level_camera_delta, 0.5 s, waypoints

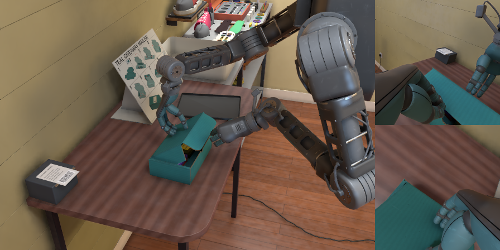R -45 766 1181, 54 81 -22, -76 58 28, 44, tips 15 18 124, 21 76 125, 4 77 125, -13 76 122. L 80 749 1118, -44 68 59, 81 0 59, 0, tips 14 -43 124, 21 -52 126, 4 -50 125, -13 -51 122. Base. Camera 1741, -1 54 84, 100 2 0

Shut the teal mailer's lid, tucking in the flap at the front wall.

R503503502501499501501t501500500i500499500r500500500 L451538521501499500500t501498499i500502499m501500500r500500500 B500500500
